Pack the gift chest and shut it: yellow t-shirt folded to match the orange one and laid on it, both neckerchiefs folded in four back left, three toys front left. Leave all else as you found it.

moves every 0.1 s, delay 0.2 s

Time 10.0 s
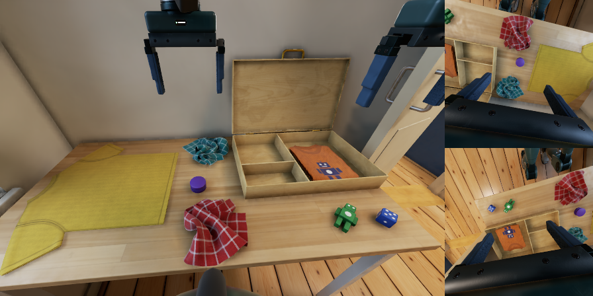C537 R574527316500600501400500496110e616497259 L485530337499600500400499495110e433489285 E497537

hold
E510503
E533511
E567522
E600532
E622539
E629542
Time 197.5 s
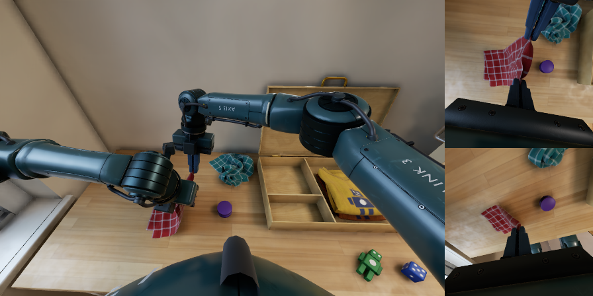C542 R479601336491597479598505482003e546538306 L474601312502593538598505482003e398551300 E504542

R506470504500504500500 L502470504500504500500
R506471503500505500500 L502471504499505500500
R507471503500506500500 L502471503499506500500
R508470502500506500500 L503470503500506500500e498481499
R510469501500507499500 L504469503500507500500
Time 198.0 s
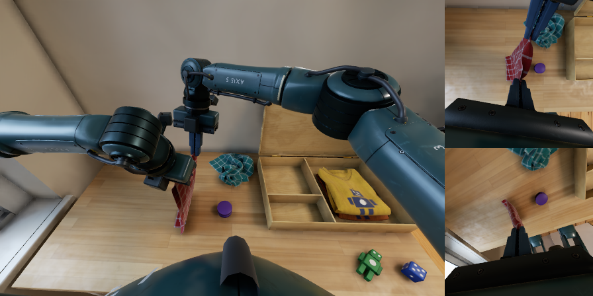C542 R482584339489597480596505474003e549530306 L474584314505593537596505474003e397542300 E504542

R512468501500508499500 L504468503500508500500
R512469500500509500500 L504469502500509500500
R513472500500510500500 L505472503500510500500
R514476500500510500500 L507476503500510500500
R515481500500510500500 L507481504500510500500
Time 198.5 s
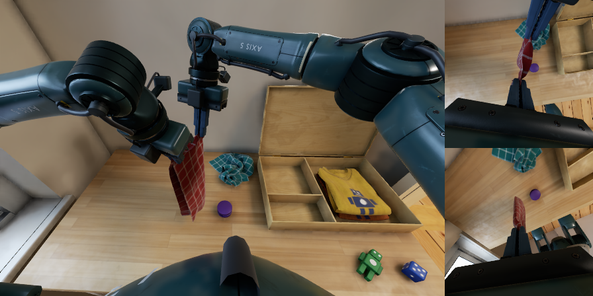C542 R487567339486597481592505461003e555521305 L476568316510593537592505461003e397533299 E504542

R516486500500510500500e518487496 L508485504500510500500
R519491500500510500500 L510490505500510500500
R522494500500511500500 L513494505500511500500
R526496500500512500500 L517496506500512500500
R529495500500513499500 L521496507500512500500
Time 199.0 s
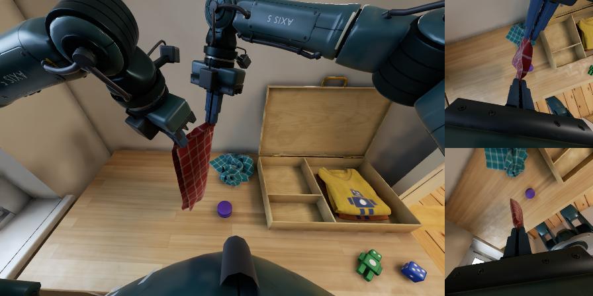C542 R495558339483597484583506445003e564514303 L480558318517592534583505444003e400530301 E504542

R533496500500513499500 L524496508500513500500
R535497500500513500500 L526496508500514500500
R537497500500514500500 L529497509500514500500
R538497499500514500500 L530497509500513500500
R538498499500513500500 L530498509500513500500
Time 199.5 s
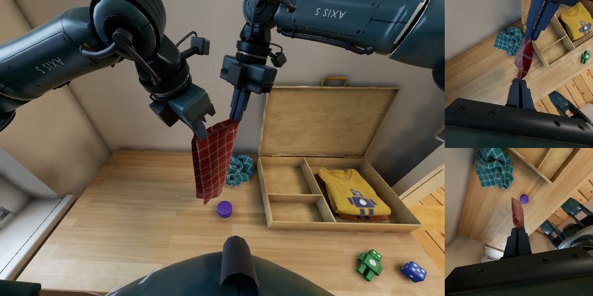C542 R511556338480597489568506427003e581512298 L492556322524593529567505426003e408530306 E504542

R536498500499512499500 L530499509500513500500
R534498500499512499500 L529499509500512500500
R532499500500511500500 L527500509500511500500
R532500500500511500500 L527501509500511499500
R532502500500511499500 L528502509500511499500
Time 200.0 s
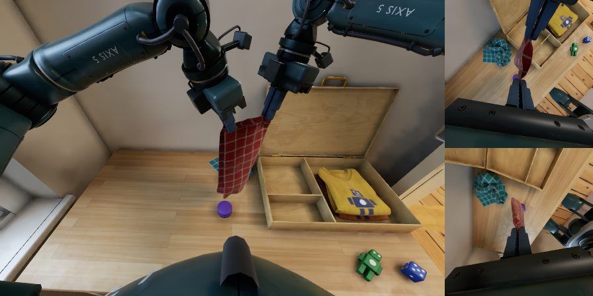C542 R530555338478597493548505413003e597512291 L508555326530593522548505412003e421530311 E504542

R532503501499510499500 L528503510500510500500
R533503501499510499500 L529504510500510500500
R534504501499511499500 L531505511500510500500
R534505501499511499500 L532505511500511500500
R533506502499510500500 L531506511499510500500
